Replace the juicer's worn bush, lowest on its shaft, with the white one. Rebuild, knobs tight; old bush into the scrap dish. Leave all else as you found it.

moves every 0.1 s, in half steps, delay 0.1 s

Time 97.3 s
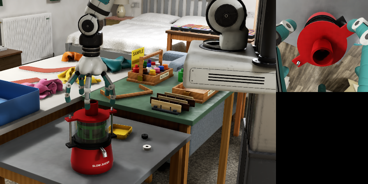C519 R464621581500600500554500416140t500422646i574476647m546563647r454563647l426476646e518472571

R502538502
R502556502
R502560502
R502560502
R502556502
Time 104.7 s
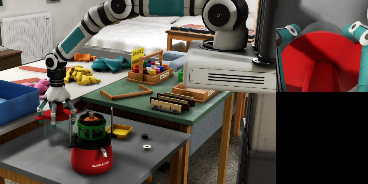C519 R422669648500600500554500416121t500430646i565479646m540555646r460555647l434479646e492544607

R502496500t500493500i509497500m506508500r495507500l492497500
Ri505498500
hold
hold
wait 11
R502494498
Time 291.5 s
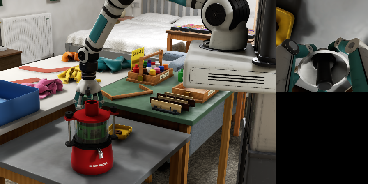C519 R453662659500600500436500577049t500471646i531490646m520528646r480528646l472491646e503521617

R513426417
R513430415
R513432413i484507493m488483492l518507492
R513432413
R513432411
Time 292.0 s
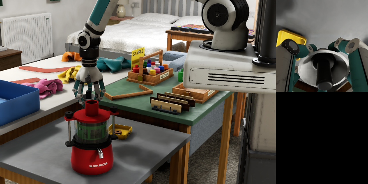C519 R456643637500600500436500577049t500471646i531490646m520528646r480528646l472491646e506498604

R515436411
R515438409
R515440409
R513440409
R515442407
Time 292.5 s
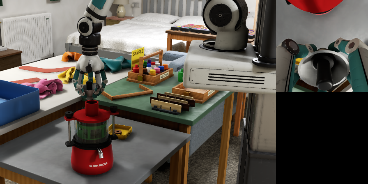C519 R459626613500600500436500577049t500471646i531490646m520528646r480528646l472491646e513480588

R515446405
R515452405
R515460407i485508492
R511478421
R509502445
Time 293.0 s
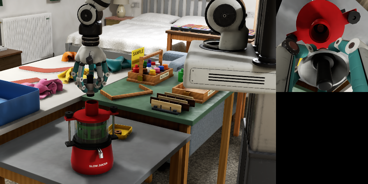C519 R463613588500600500436500577049t500471646i531490646m520528646r480528646l472491646e523469574

R506512472
hold
hold
hold
hold
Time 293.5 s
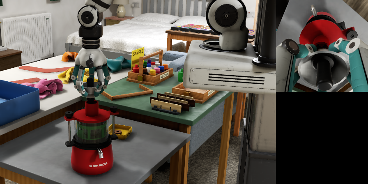C519 R464614580500600500436500577049t500471646i531490645m520528646r480528646l472491646e523469570

hold
hold
R502500504
hold
R502498502500500502500
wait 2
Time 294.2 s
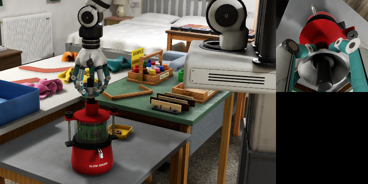C519 R464614580500600500436500577049t500471646i531490645m520528646r480528646l472491646e523469571

hold
R504500502
R506502500
R508504500
R506506500
R504508500
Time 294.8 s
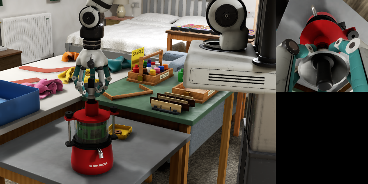C519 R465615580499600500436500577049t500471646i531490645m520528646r480528646l472491646e523469570

R502510500
R502510502
R502510502
R502508502
R502508502
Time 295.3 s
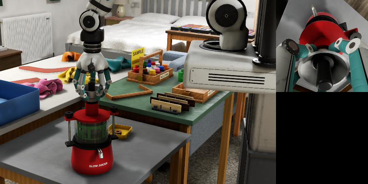C519 R465618580500600500436500577049t500471646i531490645m520528646r480528646l472491646e521470571

R502510502i485508494m489483492r512484492l518508492
R502510502
R502510500
R502510500
R502510502
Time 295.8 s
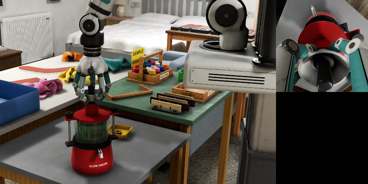C519 R465621580500600500436500577049t500471646i531491646m520528646r480528646l472492647e519472571

R502510502
R502506502
R502502502
hold
hold
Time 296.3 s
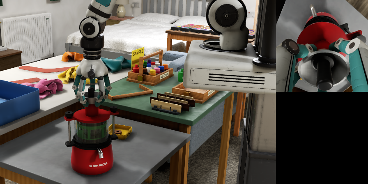C519 R465623580499600500436500577049t500471646i531491646m520528646r480528646l472492647e517473571

Rt500509496i488506495m491487494r509488494l514505494
Rt500503499i496502499m497495499r503496499l505502499
R502498502t500499500i501500500m500500501r500500501l499500500
Rm500501500r500501500
hold
Rt500500499i501500499m500501499r500500499l500500499
Rt500497500i503499500m502502500r498502500l497499500
Rt500491500i507498500m504505500r495506500l491497500
